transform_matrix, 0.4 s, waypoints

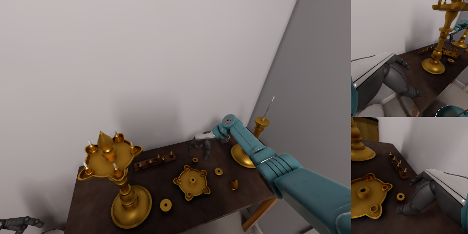R 552 -274 61, -25 30 -92, 77 64 0, 48, tips 16 4 124, 15 90 125, 6 43 74. L 362 315 149, -18 -65 -74, -96 26 0, 48, tips 15 -4 125, 15 -90 126, 6 -44 74. Base. Head -18 38. Camera 145 -27 652, 75 -24 -62, -31 -95 0
right matrix: -0.591 0.766 -0.254 0.552 0.704 0.643 0.300 -0.274 0.394 -0.002 -0.919 0.061; gripper: 0.048; thumb: 0.016 0.004 0.124; index: 0.015 0.090 0.125; middle: 0.006 0.043 0.074
left matrix: -0.194 -0.964 -0.180 0.362 -0.717 0.265 -0.645 0.315 0.670 0.004 -0.742 0.149; gripper: 0.048; thumb: 0.015 -0.004 0.125; index: 0.015 -0.090 0.126; middle: 0.006 -0.044 0.074
base: 0.000 0.000 0.000
head: -0.313 0.663

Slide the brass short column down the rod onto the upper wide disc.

right matrix: -0.591 0.766 -0.255 0.551 0.704 0.643 0.300 -0.269 0.394 -0.002 -0.919 0.047; gripper: 0.038; thumb: 0.015 0.011 0.124; index: 0.015 0.082 0.125
